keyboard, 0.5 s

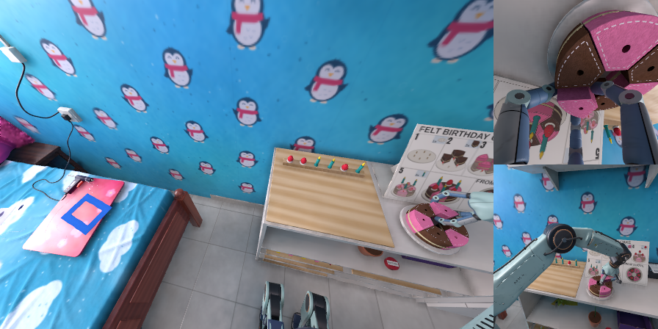R 696 556 249, -20 94 29, -95 -26 18, 52, tips 0 -34 146, 30 17 146, -30 17 146. Base. Camera 615, 0 77 64, 100 0 0

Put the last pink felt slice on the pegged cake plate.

> f7 x15
